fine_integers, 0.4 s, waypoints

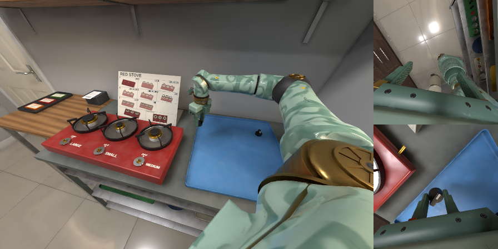R 469 -428 118, 0 -1 -100, 8 -100 1, 35. L 357 354 283, 0 0 -100, 0 -100 0, 110. Base. Head -41 40. Camera 133 -55 518, 58 -50 -64, -65 -76 0
46906,-42758,11793,31291,1229,64,3471,35712,35394,28335,-31414,-15,13,11000,0,0,0,-7085,6970

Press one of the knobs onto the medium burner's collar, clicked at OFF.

45541,-28542,15361,31357,-906,10,0,35720,35418,28324,-31420,-14,-2,11000,5,3,1,-7082,6970
